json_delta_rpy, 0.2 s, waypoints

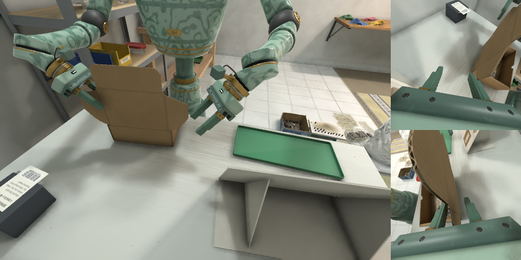R 495 -132 988, -7 70 -71, 100 9 0, 40. L 527 183 987, 30 -64 -71, -90 -43 1, 60. Base. Camera 903 255 1297, -73 -15 -66, -22 98 1

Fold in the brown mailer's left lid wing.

{"right": {"position": {"x": 0.0, "y": 1.0, "z": -0.5}, "grip": 0.00}, "left": {"position": {"x": -9.2, "y": -21.1, "z": -2.0}, "rotation": {"roll": 0.2, "pitch": -0.4, "yaw": -1.5}}, "base": {"forward": 0.1, "left": -0.1, "turn_left": 0.0}}
